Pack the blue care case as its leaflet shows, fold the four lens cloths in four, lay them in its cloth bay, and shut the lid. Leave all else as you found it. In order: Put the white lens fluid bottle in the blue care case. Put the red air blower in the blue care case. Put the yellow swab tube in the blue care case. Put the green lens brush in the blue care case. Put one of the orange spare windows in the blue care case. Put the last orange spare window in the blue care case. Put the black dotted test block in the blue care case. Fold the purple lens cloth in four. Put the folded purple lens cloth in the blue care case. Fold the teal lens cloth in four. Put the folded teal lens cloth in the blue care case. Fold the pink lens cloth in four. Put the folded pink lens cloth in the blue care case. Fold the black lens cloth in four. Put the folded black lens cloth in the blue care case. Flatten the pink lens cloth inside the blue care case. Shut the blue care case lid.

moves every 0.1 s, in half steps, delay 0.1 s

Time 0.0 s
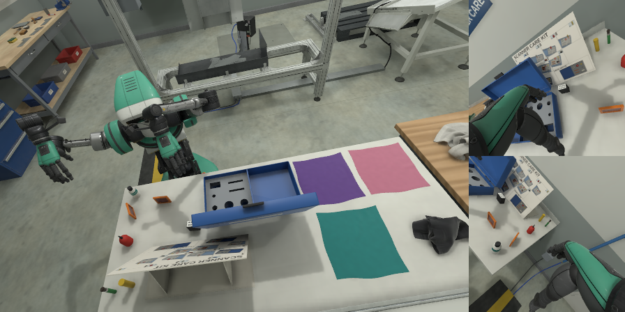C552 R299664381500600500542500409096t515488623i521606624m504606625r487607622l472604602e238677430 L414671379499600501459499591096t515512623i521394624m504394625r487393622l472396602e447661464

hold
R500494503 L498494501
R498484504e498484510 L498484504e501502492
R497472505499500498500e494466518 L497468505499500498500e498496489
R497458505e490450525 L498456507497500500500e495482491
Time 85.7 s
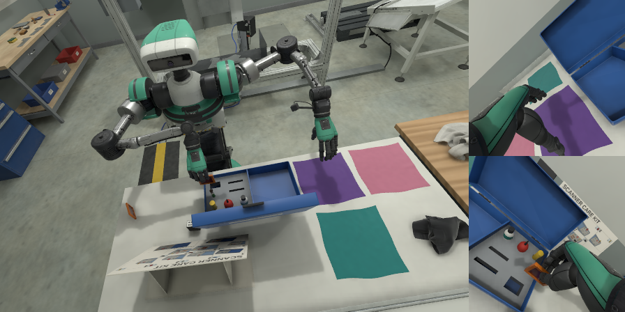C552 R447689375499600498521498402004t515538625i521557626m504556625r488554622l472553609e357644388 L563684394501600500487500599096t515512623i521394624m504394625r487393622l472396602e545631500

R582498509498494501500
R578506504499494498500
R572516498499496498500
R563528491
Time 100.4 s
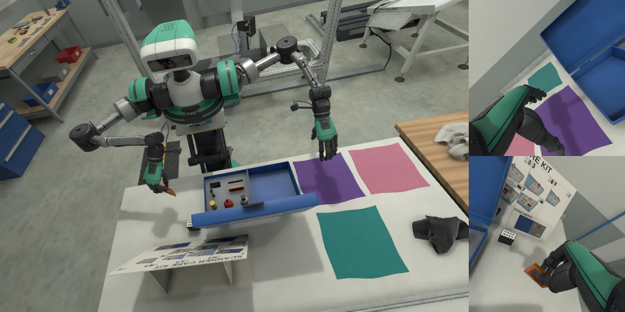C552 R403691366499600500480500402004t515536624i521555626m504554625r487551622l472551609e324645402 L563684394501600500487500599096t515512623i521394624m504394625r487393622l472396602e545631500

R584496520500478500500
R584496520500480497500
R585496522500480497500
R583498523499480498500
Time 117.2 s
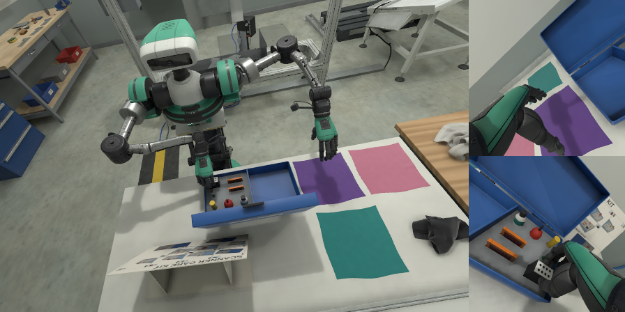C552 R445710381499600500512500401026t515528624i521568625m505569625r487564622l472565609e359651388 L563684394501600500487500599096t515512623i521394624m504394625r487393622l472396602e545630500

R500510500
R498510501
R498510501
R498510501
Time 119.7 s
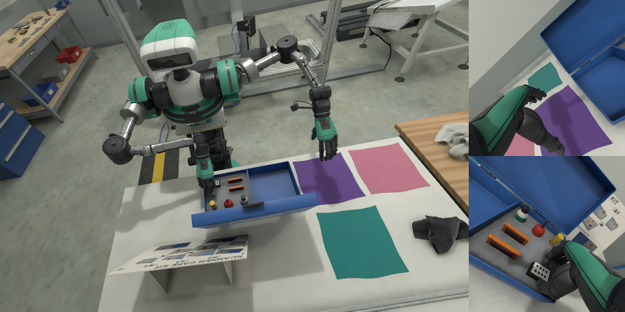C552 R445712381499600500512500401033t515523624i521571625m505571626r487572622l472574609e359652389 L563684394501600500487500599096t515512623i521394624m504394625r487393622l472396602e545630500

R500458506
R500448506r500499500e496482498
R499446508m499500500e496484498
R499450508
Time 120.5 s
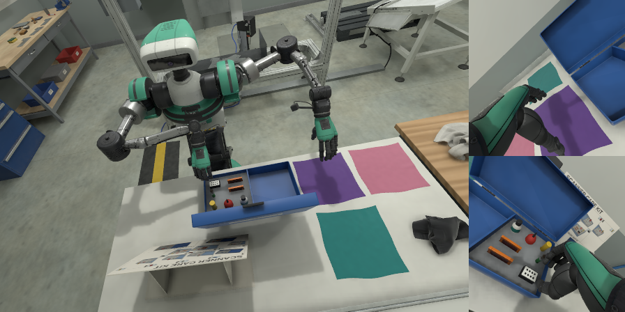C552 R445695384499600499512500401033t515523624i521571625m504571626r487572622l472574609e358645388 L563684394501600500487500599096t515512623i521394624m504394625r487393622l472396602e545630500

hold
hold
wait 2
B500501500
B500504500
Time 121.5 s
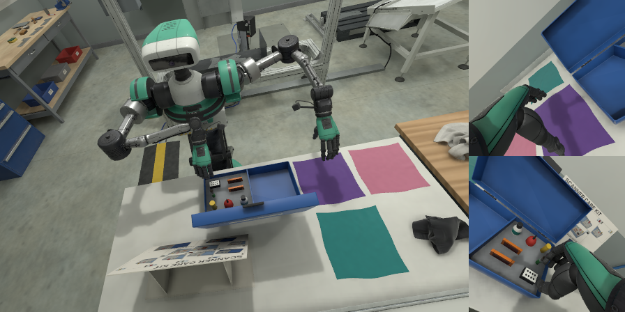C552 R448693384499600500512500401033t515523624i521571625m504571626r487572622l472574609e364644389 L567684394501600500487500599096t515512623i521394624m504394625r487393622l472396602e550630501

B500529500
B500534500
B499537500
B499541500
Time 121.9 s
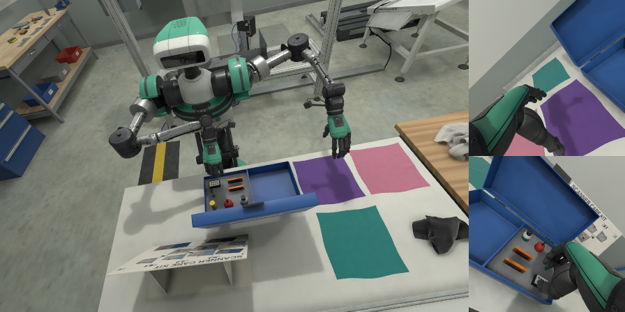C552 R461693386499600500512500401033t515523624i521571625m504571626r487572622l472574609e377645391 L580684396501600500487500599096t515512623i521394624m504394625r487393622l472396602e564630502

B500545500
B500549500
B500552500
B500554500
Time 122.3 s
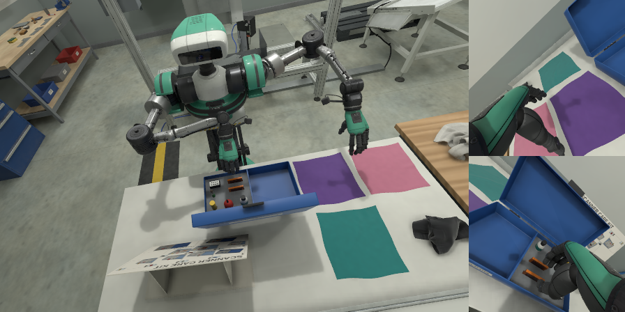C552 R480693388499600500512500401033t515523624i521571625m504571626r487572622l472574609e396645393 L598684399501600500487500599096t515512623i521394624m504394625r487393622l472396602e583630505

L501500502 B500556500
B500557499
B500558499
B500559500
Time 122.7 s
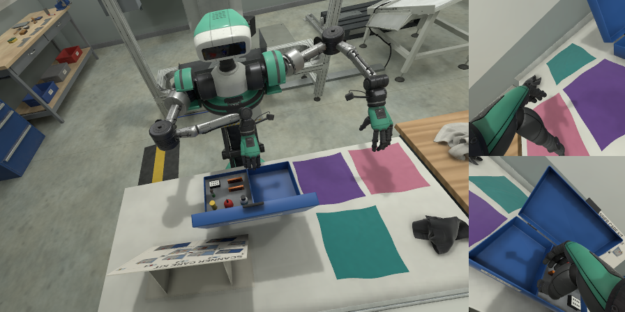C552 R503693391499600499512500401033t515523624i521571625m504571626r487572622l472574609e419644396 L621684401501600500487500599096t515512623i521394624m504394625r487393622l472396602e606630508

B499560500
B499560500
B500559500
B500558500
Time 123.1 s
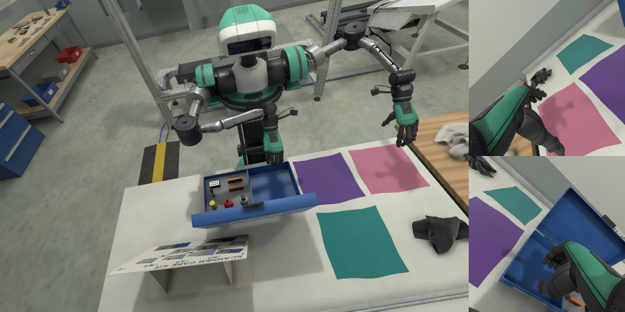C552 R527693395499600499512500401033t515523624i521571625m504571626r487572622l472574609e444644399 L646684404500600500487500599096t515512623i521394624m504394625r487393622l472396602e630630511

B500557500
B500555500
B500553500
B500550500
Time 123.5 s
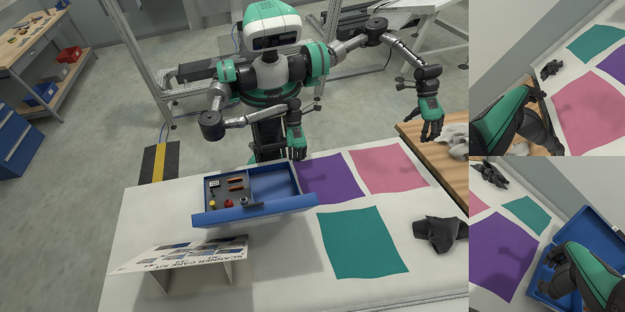C552 R550693397499600499512500401033t515523624i521571625m504571626r487572622l472574609e466644402 L669684407500600500487500599096t515512623i521394624m504394625r487393622l472396602e653630514

B499547500
B500543500
B500539499
B500535500
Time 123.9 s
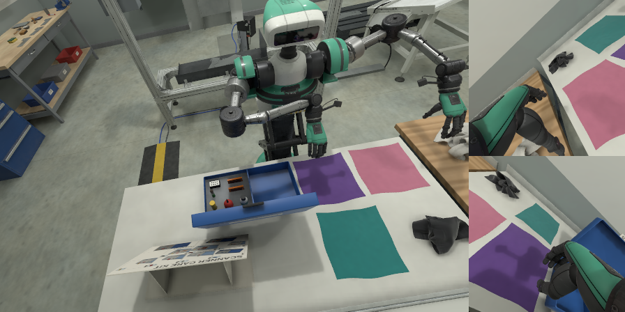C552 R569693400499600499512500401033t515523624i521571625m504571626r487572622l472574609e484644404 L688684410500600500487500599096t515512623i521394624m504394625r487393622l472396602e671630516

B499531500
B500527500
B500522500
B500517500
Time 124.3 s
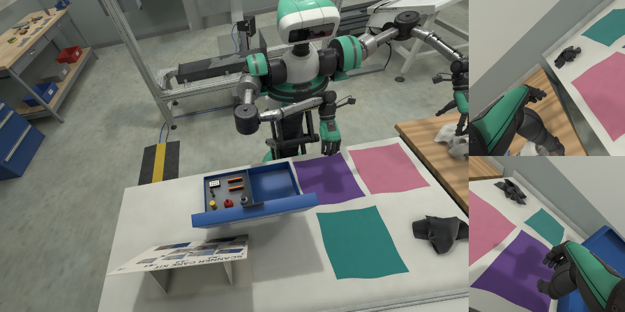C552 R581693401499600499512500401033t515523624i521571625m504571626r487572622l472574609e495644406 L700684411500600500488500599096t515512623i521394624m504394625r487393622l472396602e682630517

B500511500
B500506500
hold
hold
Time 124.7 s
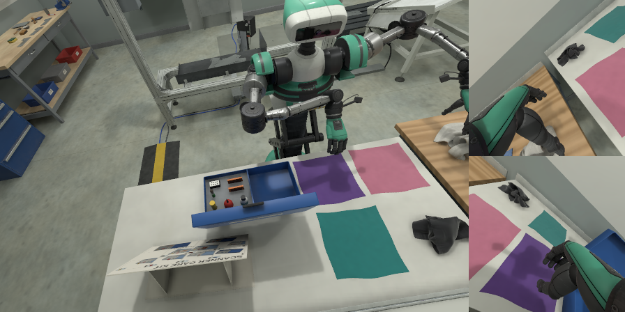C552 R585693402499600500512500401033t515523624i521571625m504571626r487572622l472574609e499644406 L704684412500600500488500599096t515512623i521394624m504394625r487393622l472396602e685630518

hold
hold
hold
hold
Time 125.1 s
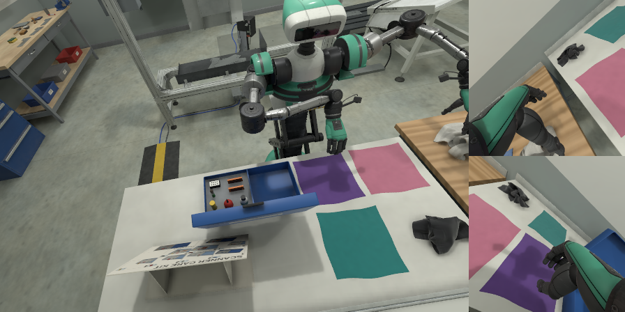C552 R585693402499600499512500401033t515523624i521571625m504571626r487572622l472574609e498644406 L703684412501600500488500599096t515512623i521394624m504394625r487393622l472396602e685630518

B493500500
B483501500
B477501500
B483501500
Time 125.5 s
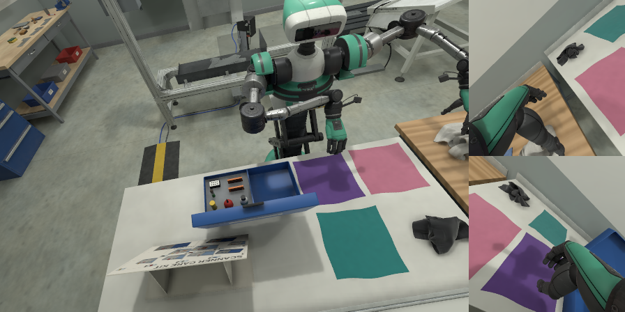C552 R584694405499600500512500401033t515523624i521571625m504571626r487572622l472574609e498645412 L703685414500600501488499599096t515512623i521394624m504394625r487393622l472396602e685631523

hold
hold
hold
hold
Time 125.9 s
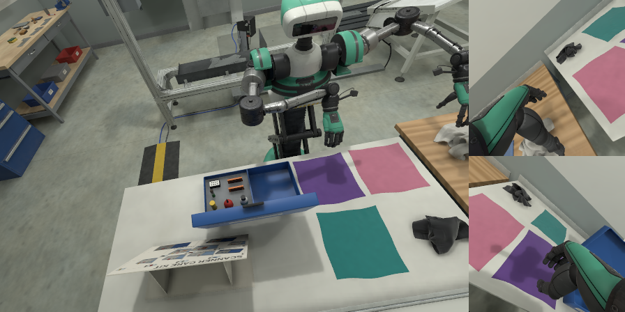C552 R584693409499600499512499401033t515523624i521571625m504571626r487572622l472574609e498645414 L703684419501600500487500599096t515512623i521394624m504394625r487393622l472396602e685630525

hold
hold
hold
hold
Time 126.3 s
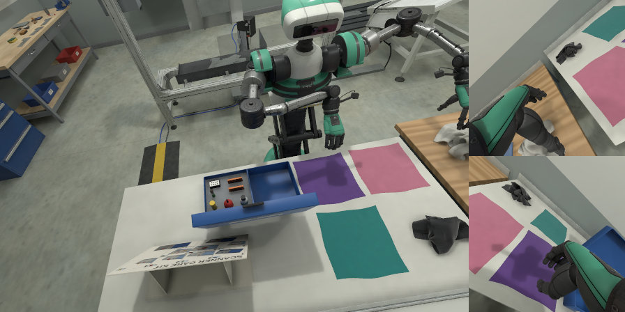C552 R584693409499600499512499401033t515523624i521571625m504571626r487572622l472574609e498644413 L703684419501600500487500599096t515512623i521394624m504394625r487393622l472396602e685630525

hold
hold
R496502501500498500500t500497500i500502500m500502500r500502500l500502500 L486502499t500497501i500503501m500503500r500503500l500502501
R489504502500496500500 L472506495500502500500t500492501i500508501m500509500r500509500l500506503
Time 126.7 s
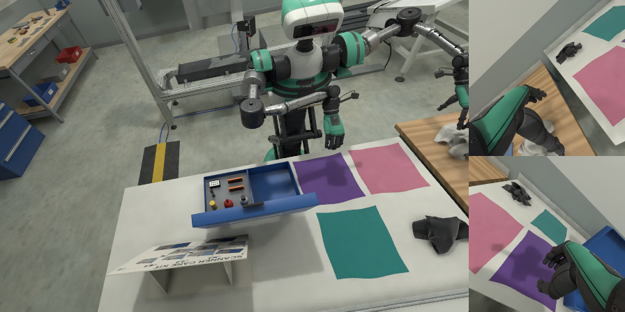C552 R584694409499600500512500401033t515523624i521571625m504571626r487572622l472574609e498645413 L703684419501600500487500599096t515512623i521394624m504394625r487393622l472396602e685630525

R482508500500494500500t500498500i500502500 L453514488500504500500t500488501i500511501m500512500r500512500l500508504
R476510497500492500500 L440518483500504500500t500488500i500512500m500512500r500512500
R472514495500490500500 L426522479500506500500t500489500i500511500m500512500r500512500l500505502
R469514495500488500500 L417524477500506500500t500488500i500511500m500512500r500512500l500507503
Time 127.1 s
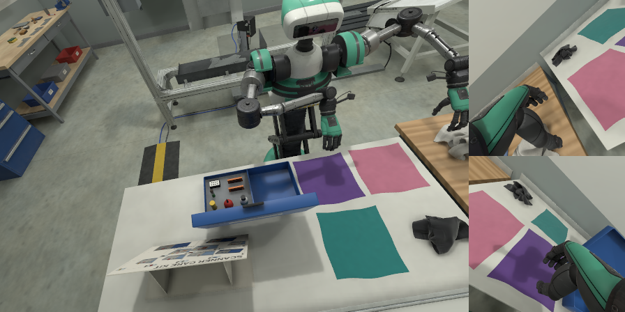C552 R580695409499600499517500401038t515520624i521573625m504573626r487573622l472576609e491645415 L693687416501600500490500599075t515498624i521409626m504408625r488408622l472404606e685631523

R466516497500486500500 L411526476500506500500t500487500i500511500m500512500r500512500l500512503
R465516496500486500500 L411526476498506501500t500488500i500511500m500512500r500512500l501515502
R465516496500488500500 L410526475498508501500t500498500i500501500m500501500r500505500l500510500
R465516496500488500500 L410526475500508500500t501487498i500506499m500503499r500505500l500507499
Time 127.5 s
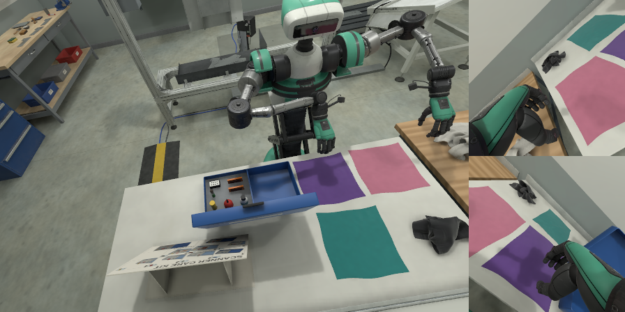C552 R574699408499600499526499404038t515520624i521573625m504573626r487573622l472576609e481646418 L675693411500600500494500600046t515484624i521422626m504423625r488423622l473419610e688634517

R466516495500488500500 L411526474500506500500t500498500i500504500m500504500l500500499
R466516495500488500500 L413526475500506500500t500497500i500505500m500505500l500502500
R466516497500488500500 L411526476498506501500t500494500i500504500m500502500
R466518497502486499500 L411526476498506501500t501481496i500510498m500504499
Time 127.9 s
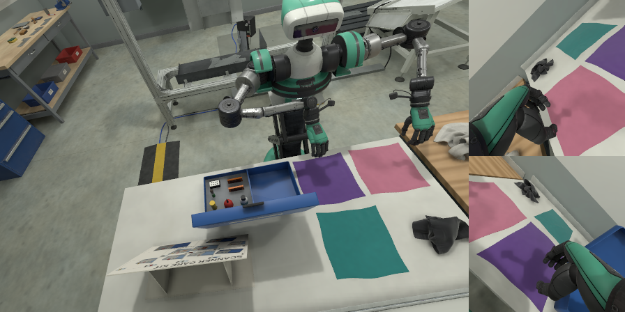C552 R567702407499600499534499406038t515520624i521573625m504573626r487573622l472576609e472648422 L657698406501600500499500600038t516479624i521427625m504426625r488426622l473423609e690642506

R465518496503486500500 L411524476500506500500t499502500i500499500m500501500
R465516496501488502500 L409524480500508500500t499508501
R465516496500488500500 L410526488500510500500i500495501m500498501
R468516496500488500500 L411526500500512500500
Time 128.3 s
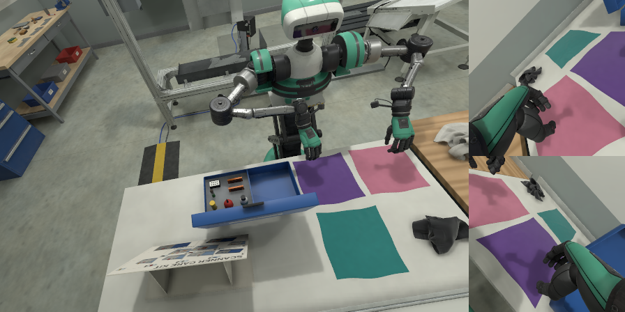C552 R560706406499600500543500410038t515520624i521573625m504573626r487573622l472576609e462649429 L638704401500600500504500600035t515477624i521427625m504428625r488426622l473424609e690654493

R469518498500488500500 L411522513500514500500e489538457
R473522499500488500500 L410520522500518500500e489528459
R477526498500488500500 L412520526498518501500e486530462
R483528499500492500500 L413522528500518500500e482538460
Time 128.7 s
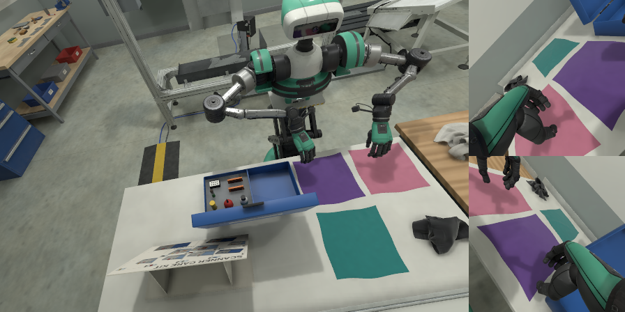C552 R554710405499600500551500414038t515520624i521573625m504573626r487573622l472576609e456650434 L620709404500600500515500599037t515479624i521427625m504426626r488426622l473424609e687661484

R489528499500494500500 L417520526500516500500e477542461
R493530501500494500500 L425520523500516500500
R496528501500494500500 L439522521500514500500
R497524503500496500500 L453526516500512500500
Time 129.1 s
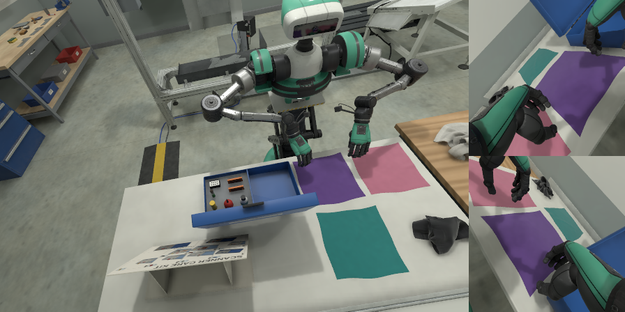C552 R552716405499600500555500416038t515520624i521573625m504573626r487573622l472576609e454652436 L604713409500600500526500596038t515479624i521427625m504426626r488426622l473424609e683670476

R497520503 L469530510501512502500
R498516501500498500500 L482532507501510502500
R500510500 L491528505500508500500
R500508500500498500500 L495522504500506500500
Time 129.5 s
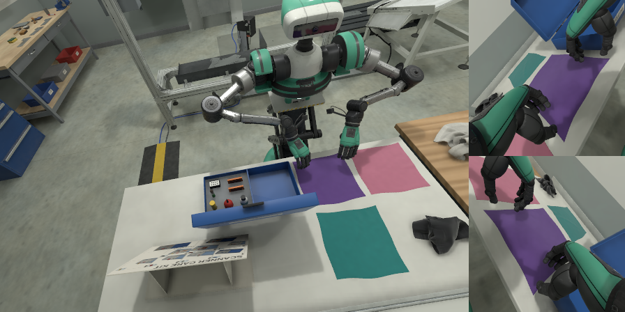C552 R551720405499600500557500418038t515520624i521573625m504573626r487573622l472576609e454653437 L598719411500600501534499594038t515479624i521427625m504426626r488426622l473424609e681673475

L498512501
L498504501
hold
hold
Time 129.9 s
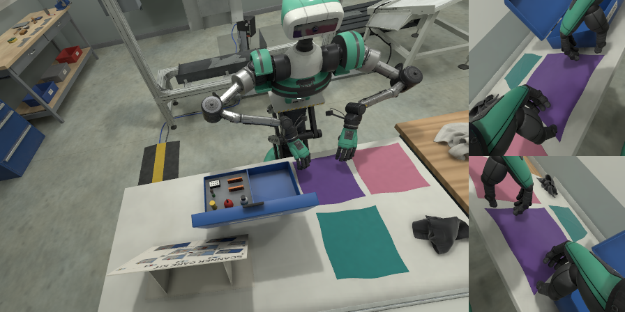C552 R551720405499600500557500418038t515520624i521573625m504573626r487573622l472576609e454653437 L597721411500600500536500593038t515479624i521427625m504426626r488426622l473424609e681674476

R500506503 L500506500498500501500
R501514504499500498500 L501514502
R501518504 L503520503
R501518502 L501520502497500500500
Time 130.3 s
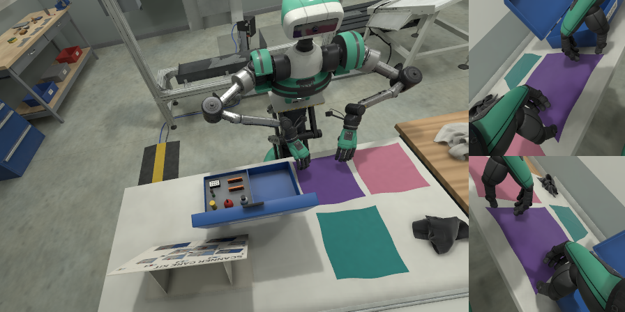C552 R551723406500600499557499418038t515520624i521573625m504573626r487573622l472576609e454655437 L598724411499600500536500593038t515479624i521427625m504426626r488426622l473424609e681674477

R501518502497498500500 L501520502
R501518504 L501520502
R501516504499500498500 L503516500
R501512502499502498500 L500510500498500501500
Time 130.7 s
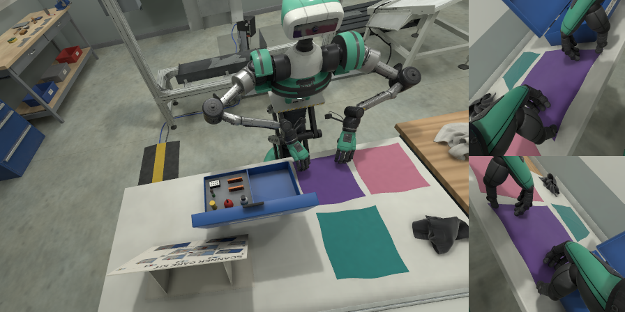C552 R552726406501600498558498418038t515520624i521573625m504573626r487573622l472576609e454657437 L598728411500600499536501593038t515479624i521427625m504426626r488426622l473424609e681675478

L500506500
hold
hold
R499504498501500502500t502502501i500497500m500497500r500496500l500498500 L500506500503500497500t501497500i500503500m500503500r500503500l500503500
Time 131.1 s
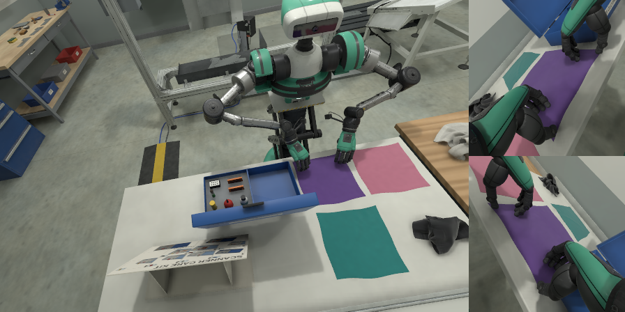C552 R552726406501600498557498418038t514520624i521573625m504573626r487573622l472576609e455657437 L598728412499600498536502593038t514479624i521427625m504426626r488426622l473424609e681675478

R499504498505500503500t501504501i500495500m500494500r500494500l500496500 L500504500506500498500t501495500i500505500m500506500r500505500l500505500
Rt501505500i500495500r500494500l500496500 Li500505500r500505500l500505500
R500504497t501506500i500495500m500494500r500494500l500495500 Lt501496500i500505500m500505500r500505500l500505500
Rt501506500i500495500m500494500r500494500l500495500 Lt500497500i500505500m500505500r500505500l500505500
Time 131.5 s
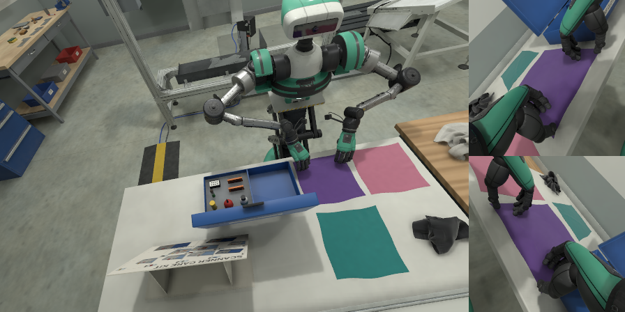C552 R552726406499600500557500418028t514525624i521568625m504567626r487566622l472571609e455656436 L598728411500600500536500593028t515475624i521432626m504432625r488432622l472430609e680676477

Rt501505500i500495500m500494500r500494500l500495500 Lt500497500i500506500m500505500r500505500l500505500
Rt500505500i500494500m500494500r500494499l500494500 Lt500496500i500506500m500505500r500505500l500505500
Rt500505500i500494500m500494500r500494499l500494500 Li500507500m500505500r500505500l500505500
Rt500505500i500493500m500494500r500494500l500494500 Lt500496500i500507499m500505499r500505500l500505500
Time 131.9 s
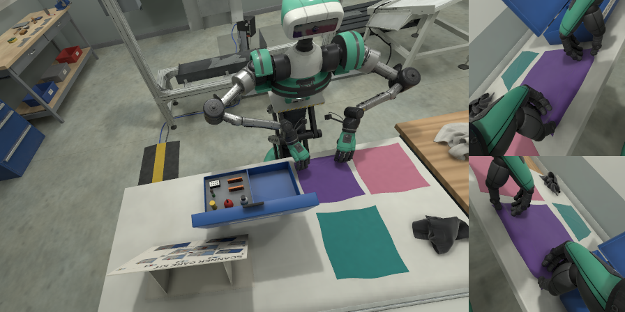C552 R552726406500600500557500418016t515531625i522564626m504560626r487559621l472563609e455656436 L598728411500600500536500593018t515471624i521437626m504439626r488438622l472436609e680676477

Rt500505500i499492500m500494500r500495500l500494500 Lt500496500i500508499m500506500r500505500l500505500
Rt500505500i499491499m500494500r500495500l500494500 Lt500496500i499508499m500505500r500505500l500505500
Rt500506500i499494499m500494500r500495500l501494500 Lt500496500i499507499m500505500r500505500l500505500
R496506501t500506499i500497498m500494499r500495500l501494500 Lt500496500i499502499m500505500r500505500l500505500
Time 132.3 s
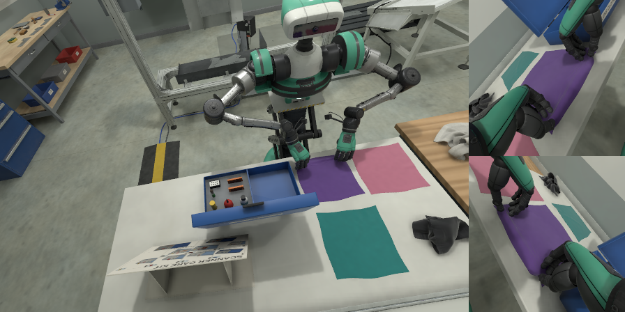C552 R552726406500600500557500418003t515537625i521558627m504552626r487552622l472556610e455656436 L598728412500600500536500593007t515466624i521443626m504445625r488445622l472442609e680676477

Rt500506500m500494500r500495500l500494500 Lt500496500m500505500r500506500l500505500
Rt500506500m500496499l500495500 Lt500496500m500505500r500506500l500505500
Rt500506500m501498499 Lt500495500m500505500r500505500l500505500
Rt500507499i500501500 Lt500495500m500504500l500504500
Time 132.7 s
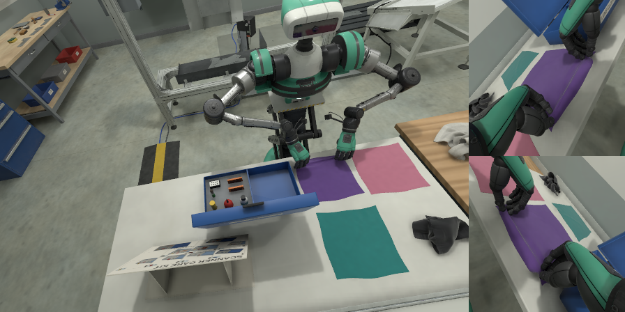C552 R552726406500600500557500418000t516541626i521557625m503549626r487547622l472550610e455656436 L598728412500600500536500593000t515462624i521443625m504451626r487452622l472449609e680676477

Rt501514494i499495498m501494497 Lt500495500
Rt502526487i499488495m501490495 Lt500493499m500501499
Rt504534481i499481492m501488494 Lt500494499
Rt504529484 Lt501485495i500507498m500505498
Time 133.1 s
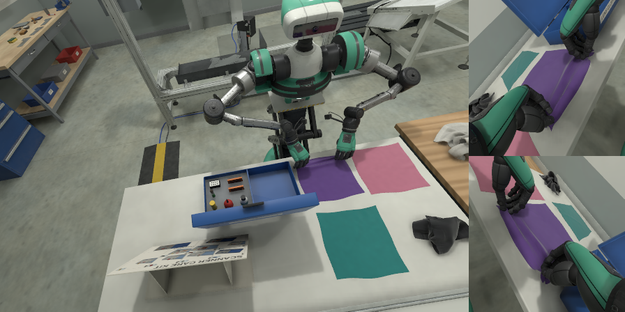C552 R552727406499600500557500418000t516551622i523556625m505544624r487547622l472549610e455656436 L598728412500600500536500593000t515460625i521443625m504450626r488453622l472451609e680676477

Ri497482493 Lt503473488i499513495m501509496
Rt503516490i495489495 Lt504465481i499517493m501512494
Rt503511493i496493497m500497498 Li499517492
Ri497492496
